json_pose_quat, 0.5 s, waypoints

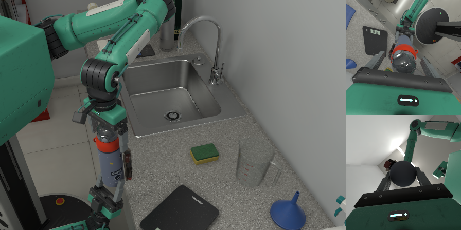R 473 -2 1059, 10 40 91, -97 26 -1, 67. L 474 2 1227, 1 1 -100, -98 21 0, 104. Camera 912 -531 1911, -32 68 -66, 89 45 4
{"right": {"position": [0.473, -0.002, 1.059], "rotation": [0.777, -0.133, 0.166, 0.593], "gripper": 0.067}, "left": {"position": [0.474, 0.002, 1.227], "rotation": [0.005, -0.628, 0.778, 0.001], "gripper": 0.104}}

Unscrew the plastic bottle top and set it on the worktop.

{"right": {"position": [0.473, -0.001, 1.059], "rotation": [0.774, -0.135, 0.164, 0.596], "gripper": 0.057}, "left": {"position": [0.475, 0.002, 1.227], "rotation": [0.006, -0.629, 0.777, 0.001], "gripper": 0.058}}
